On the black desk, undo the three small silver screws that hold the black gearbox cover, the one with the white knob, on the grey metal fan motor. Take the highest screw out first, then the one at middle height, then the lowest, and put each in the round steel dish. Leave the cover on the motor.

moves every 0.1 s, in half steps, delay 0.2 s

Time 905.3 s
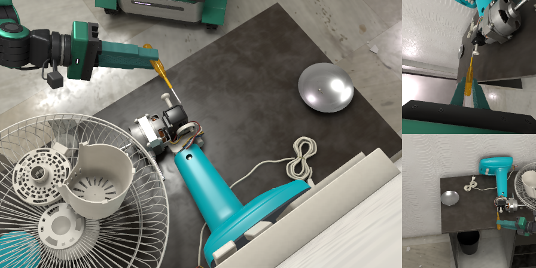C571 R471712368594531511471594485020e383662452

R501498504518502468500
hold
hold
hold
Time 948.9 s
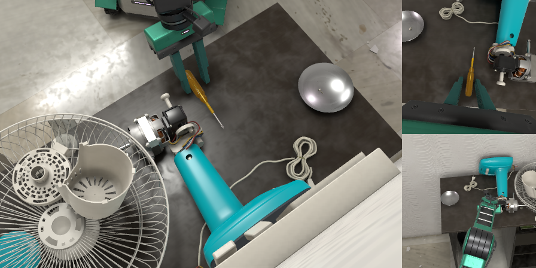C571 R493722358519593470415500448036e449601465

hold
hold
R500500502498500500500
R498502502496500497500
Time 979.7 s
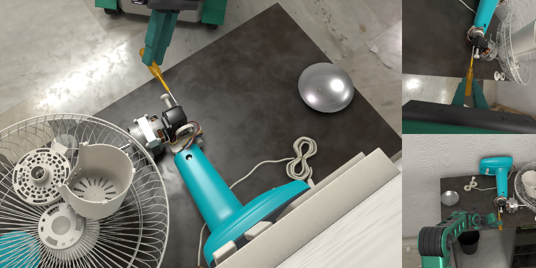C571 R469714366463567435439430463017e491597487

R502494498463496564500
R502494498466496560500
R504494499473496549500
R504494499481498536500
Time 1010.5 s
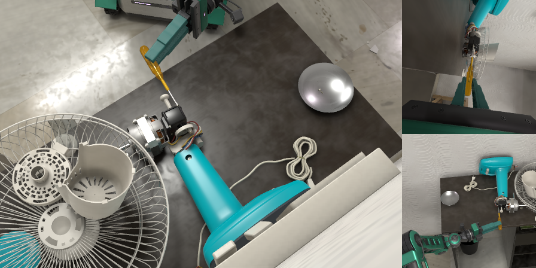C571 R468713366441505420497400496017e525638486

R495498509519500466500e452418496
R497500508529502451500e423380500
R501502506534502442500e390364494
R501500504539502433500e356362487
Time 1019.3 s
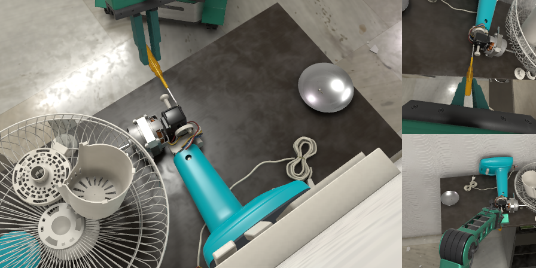C571 R468713368510592461413489451017e456587482

R497500506537500434500
R499500504535500436500
R497500504535502436500
R497500504532502440500
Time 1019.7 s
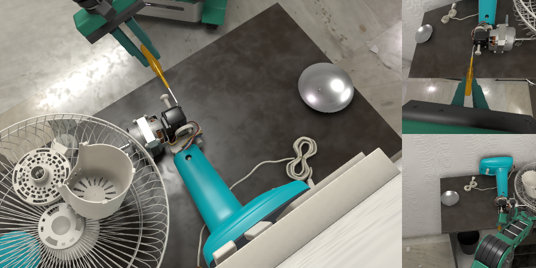C571 R469713368549586485419539455017e429599467

R497500504529502445500
R499500504529500449500
R499500504527502449500
R499500504527502449500
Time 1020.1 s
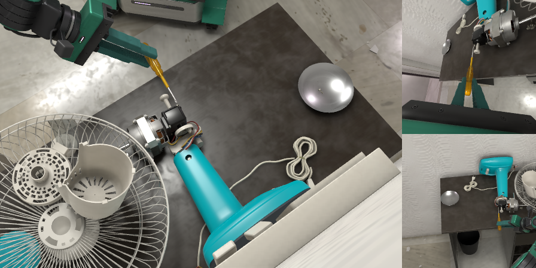C571 R469713368582557503446579472017e394636453

R501500506527502449500e445728491
R499502504529502451500e461724503
R499496506527502451500e483704510
R503496506524502457500
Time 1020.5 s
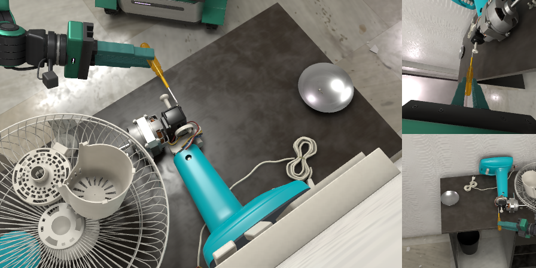C571 R469713369595528510473595487017e382664452

R501498504516502474500
R506498501
R506494501500500498500
hold
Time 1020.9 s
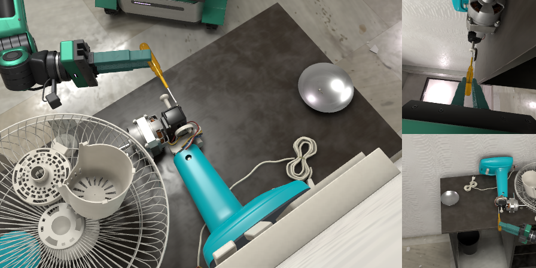C571 R469712368599498511502600504017e378693455

R504496503
hold
hold
hold
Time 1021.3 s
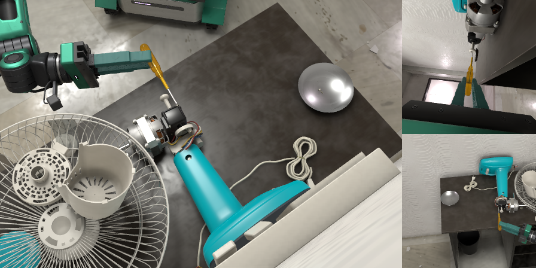C571 R469713368599497511502600505017e379694455

hold
hold
R504496503
R504496501
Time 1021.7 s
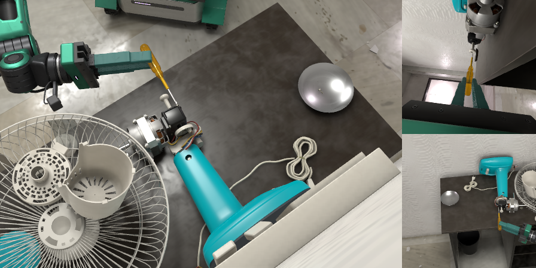C571 R469713368599497511502600505017e379694455

R506496499
R506496499
R506496499
R506496499498500500500
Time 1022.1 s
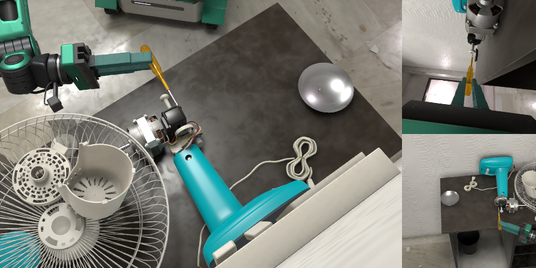C571 R469713367599497511502600505017e380694454

hold
hold
hold
R508494499492502513500
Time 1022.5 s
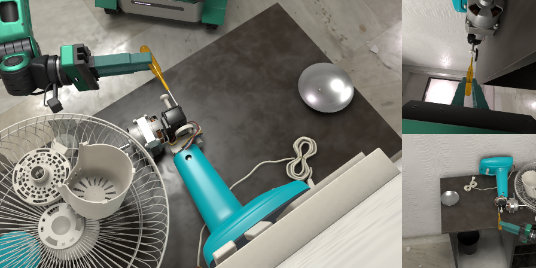C571 R469713367599497512502600504017e381695454

R508496499484500526500
R508496499479500540500
R508496497472500547500
R506496497471500551500
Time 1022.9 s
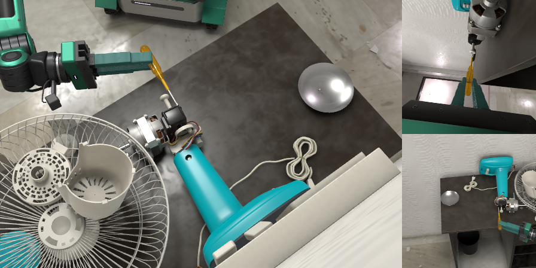C571 R469713367599510512490599498017e380680453

R506498497469498548500e567362485
R506498497469498548500
R506496497469500550500
R505496495469500552500
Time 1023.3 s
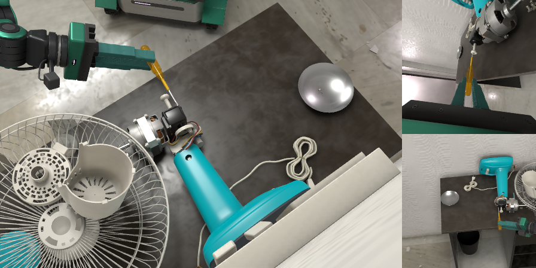C571 R469713367589544507458588479017e389644453

R505498495467498554500
R505498495464498560500
R505496495461498563500
R503496494462496562500
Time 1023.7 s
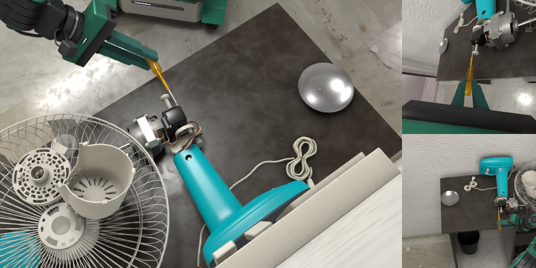C571 R469714367571570497434566464017e407618458

R501496492462496562500
R501496492464496562500e631458544
R501494494464496562500e624476541
R501496494462496562500e623494532
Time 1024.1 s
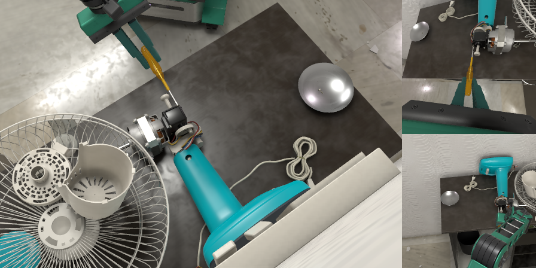C571 R469714367535591477414521453017e439594472

R501494494461496563500e624512522
R501494494463496564500
R501494494463496566500
R501494494461496565500
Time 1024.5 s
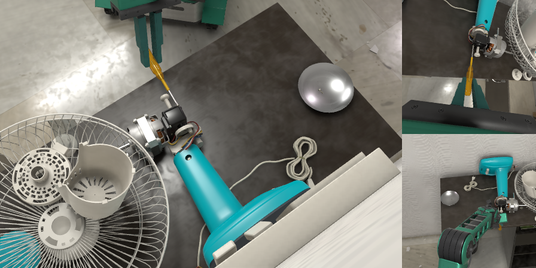C571 R468714367490586451419464454017e471588486

R503494496463496566500
R503492496463496566500
R503492496463496566500
R503492496463496564500
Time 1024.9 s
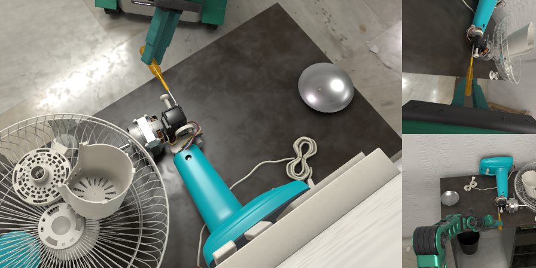C571 R468714366460563433442426466017e491597487

R503492496466496560500
R504494497471498549500
R504494497479498536500
R504494497489498519500
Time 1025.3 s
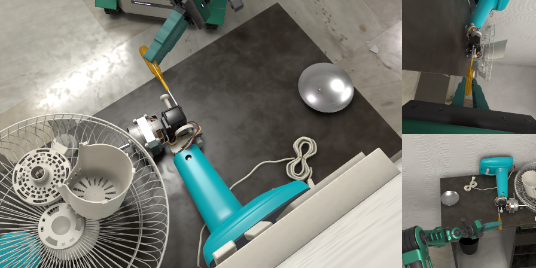C571 R468713366442522421481403487017e518624486

hold
hold
R503496496
R502496498
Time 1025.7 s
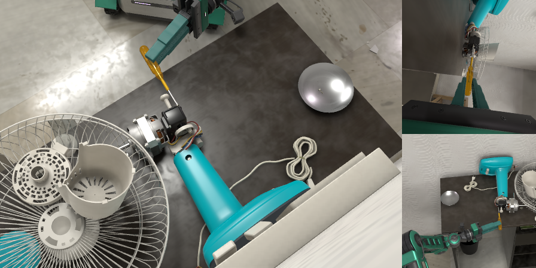C571 R468713366440505420497400496017e525638486

R500496502
R497496508
R496496512500498498500
R498496514503500492500
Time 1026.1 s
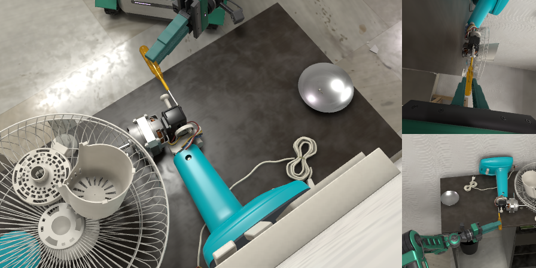C571 R468713366440505420497400496017e525638486

R500496514511500481500
R504496515518500468500
R508496515526500455500
R516498514531500448500
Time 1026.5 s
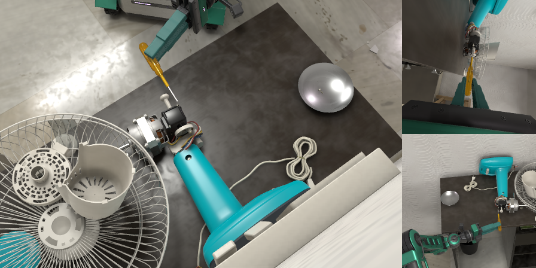C571 R468713368442511420491401493017e522631487

R519496513534500442500
R522496513534500440500
R523496511534500440500
R527498508534498442500
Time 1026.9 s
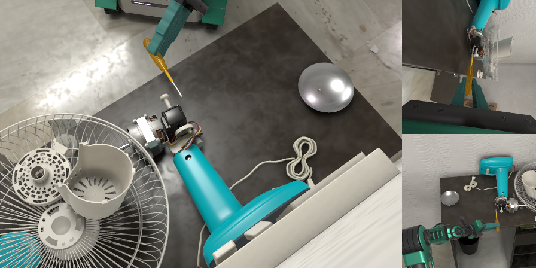C571 R471713371454551427452417471017e496597491

R535502495534498442500
R545508482534498440500
R555516465534498440500
R558520457532498444500
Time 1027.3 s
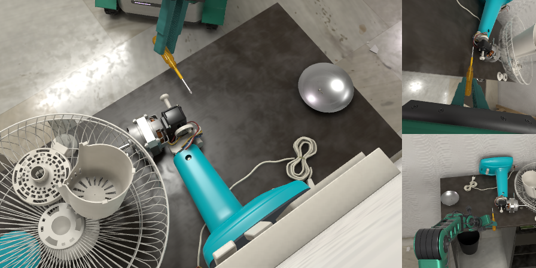C571 R476713372478578441427447457017e479587491

R552526454526498453500
R542528459519498464500
R529532467511500477500
R517530480506500489500
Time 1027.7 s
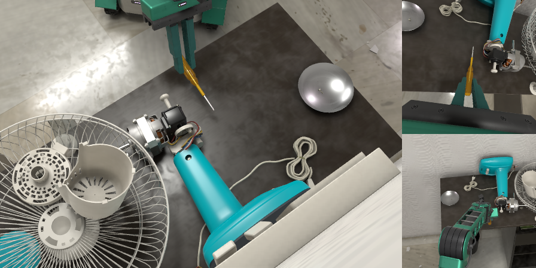C571 R489717362514591462415492449017e461595474

R509522491
R503512496500500498519
hold
hold
